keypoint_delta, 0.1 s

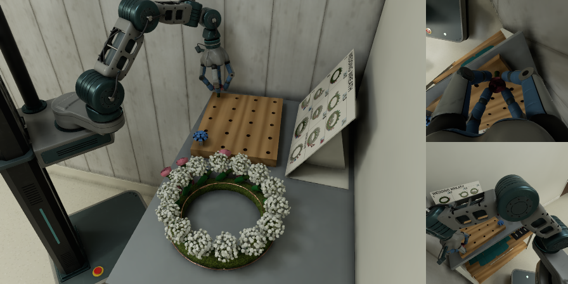R 6 712 1187, 11 98 -13, 99 -12 -6, 35, tips 0 -28 158, 27 0 158, 0 27 158, -27 0 158. Base. Camera 796, -1 65 76, 100 2 0

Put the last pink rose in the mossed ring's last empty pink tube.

R500500500518498499482503501t500512494i484500492m500481491r516500492 B500500500
